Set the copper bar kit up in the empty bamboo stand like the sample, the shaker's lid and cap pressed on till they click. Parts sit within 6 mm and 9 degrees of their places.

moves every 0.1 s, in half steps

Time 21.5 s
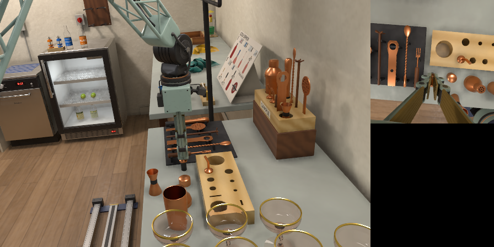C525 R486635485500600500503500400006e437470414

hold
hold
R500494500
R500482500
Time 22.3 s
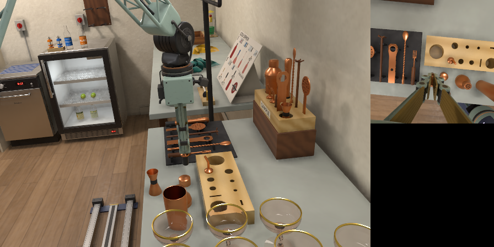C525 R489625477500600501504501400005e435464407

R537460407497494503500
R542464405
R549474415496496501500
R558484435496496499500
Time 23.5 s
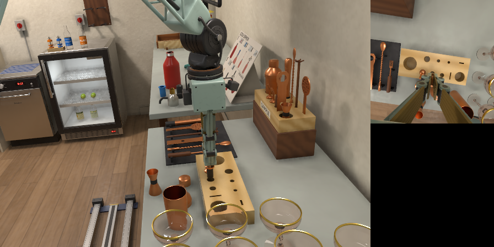C525 R507622453499600500509500400005e442460392

R500500500
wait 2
R500504500
R500508500
R500514500501500498500
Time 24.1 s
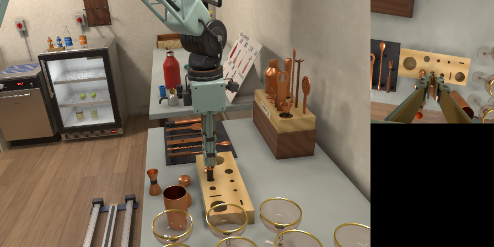C525 R507623453499600500509500400005e442461392

R500518500
R500524500
R500530500
R500532500
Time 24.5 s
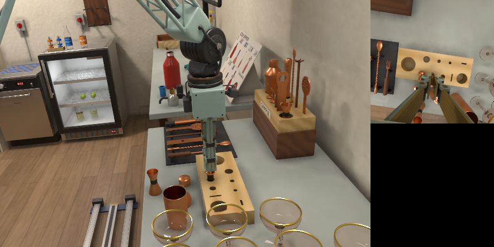C525 R507628453500600500509500400005e444462394

R500530500
R500520500
R500510500
R500504500
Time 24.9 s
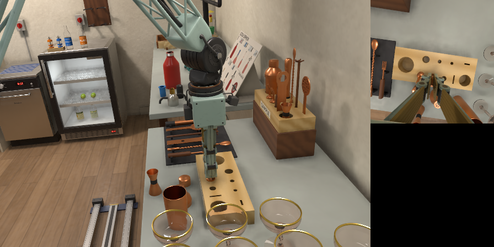C525 R507632453500600500509500400005e446464396

hold
hold
R500502500500500500510
hold
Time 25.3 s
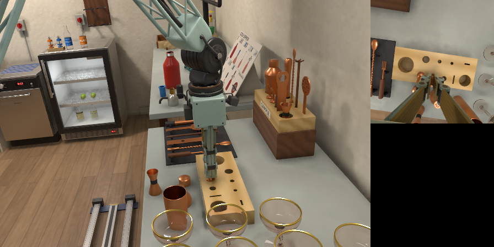C525 R507633453500600500509500400005e446464396

hold
hold
R500492500
R500478500
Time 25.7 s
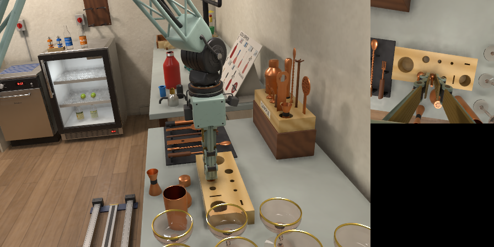C525 R507632453500600500509500400016e446464396

R500460500
R500440500
R497434508502494501500
R494444519503482503500
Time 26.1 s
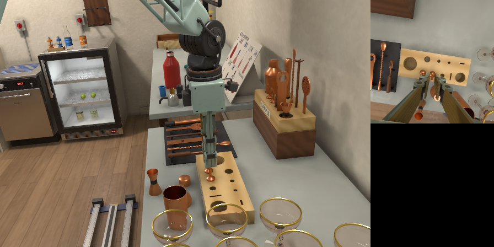C525 R507621453500600501511501401016e441460391

R491466541506466506500
R485486563512448508500
R483502577516436509500
R480510580518430510500
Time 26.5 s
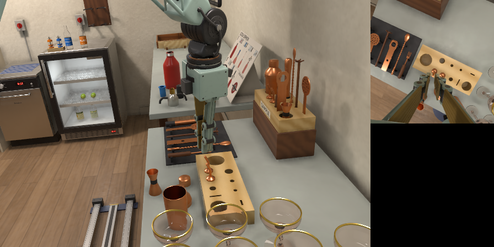C525 R504616465494600507544509411016e441461394

R479514582520430511500
R478516585520430509500
R480518586522428509500
R478520585522428509500
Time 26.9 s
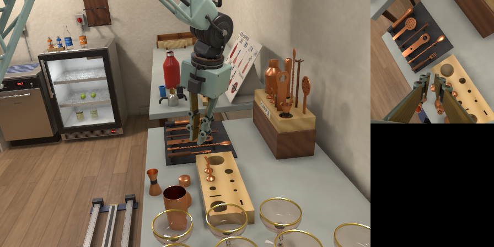C525 R499619483482598513582522447016e447468403

R478524585524426510500
R475524589526426511500
R476524591528424511500
R477524589528426511500
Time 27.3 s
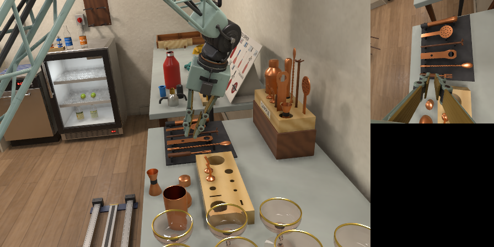C525 R494623502467593514594533503016e455481416

R475524589528426511500
R474526590530426512500
R475526589530426510500
R476524585530428510500
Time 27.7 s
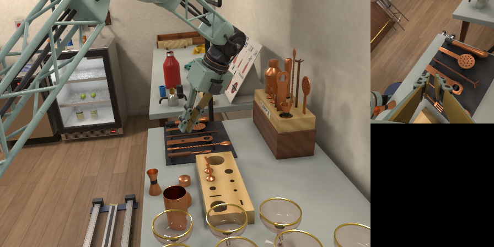C525 R489628520454588508574533559016e461499433

R476522585530430512500
R481520582530432512500
R482514578530434510500
R489506572530438510500
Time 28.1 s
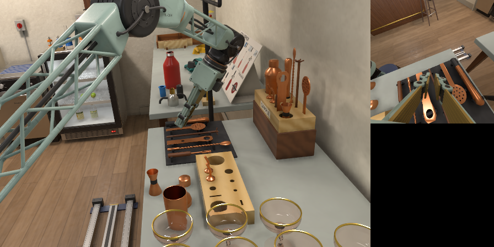C525 R485631538446584498531521593016e464521449

R496498564530444510500
R503492549527456507500
R503488535522468505500
R504488525515480505500
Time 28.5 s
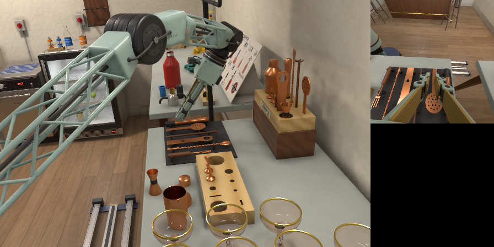C525 R485628549444583494496505600016e466538458

R506494515509490505500
R503498505505496504500
hold
hold
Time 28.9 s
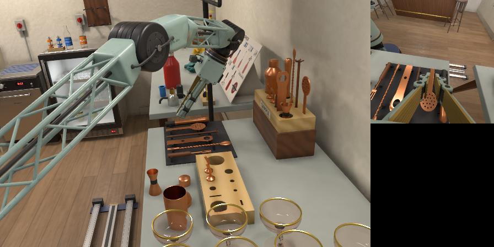C525 R486627551443582494490500600016e467542459

hold
hold
R500506500500500500522
R499514502
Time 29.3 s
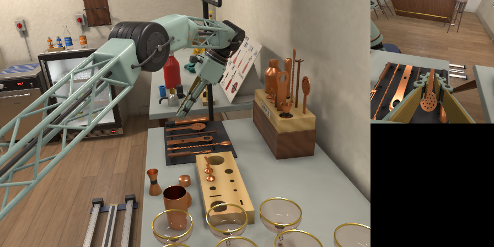C525 R486628551443582494490500600016e467542459

R499526502
R500532500
R500538500
R500542500
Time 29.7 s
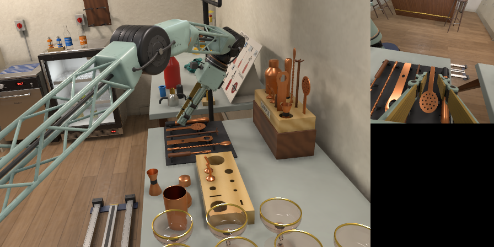C525 R486634551443582494490500600038e468545460

R500542500
R500536500
R500526500
R500518500
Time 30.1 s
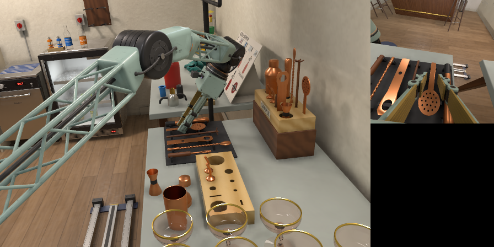C525 R485642551442581494490500600038e468548461

R500508500
hold
R500500500501500498500
hold
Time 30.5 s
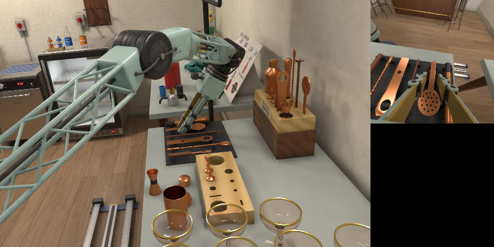C525 R486644551443582495490500600038e468547461

hold
hold
R500500500500500500470
hold
hold
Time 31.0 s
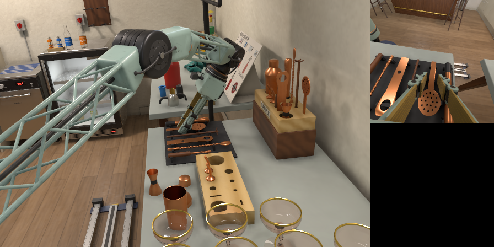C525 R486644551443582495490500600034e468547461

hold
hold
hold
hold
hold
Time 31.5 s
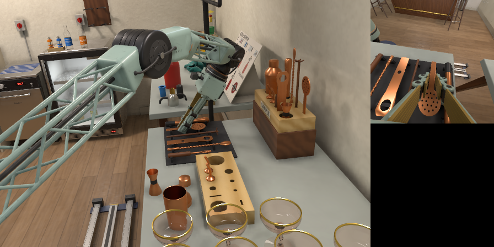C525 R486644551443582495490500600021e468547461

R500492500
R500480500
R499464497499500497500
R497450491498500493500
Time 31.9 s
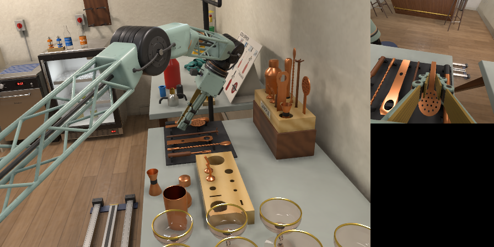C525 R485638550444583494491501600021e467545460

R494454475494498485500
R492474455492498474500
R494492441488498466500
R502492431490498461500
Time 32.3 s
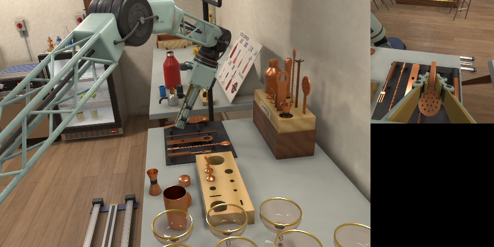C525 R484634540459591490491507599021e459525455

R509486427491498457500
R516478421492498455500
R525472420494498454500
R532468416496498454500
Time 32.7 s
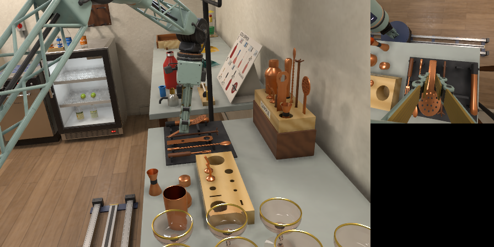C525 R488630523488598487494513599021e446499444

R540466412498500455500
R545468410498500455500
R547468408498500455500
R550470407500500456500
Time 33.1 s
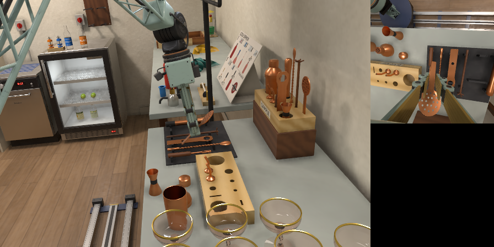C525 R498623503519597488499512599021e434479429

R550472407499500458500
R551476405501498460500
R548478406500498462500
R546480408501498465500
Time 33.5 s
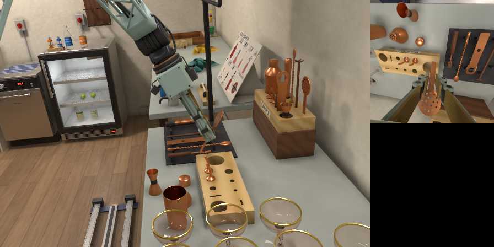C525 R508619483545589492500509600021e427466415

R540484410503498467500
R537488409501498471500
R534490410503498473500
R528492408502498475500
